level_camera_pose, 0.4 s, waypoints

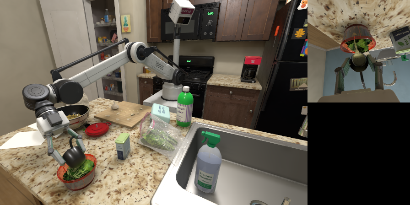R -264 327 365, 62 64 -46, 60 0 80, 53. Base. Camera 1344, 0 37 93, 100 1 0
R434582341562564454560500580053 B500500500

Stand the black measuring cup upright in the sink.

R434582342565557451560500580047
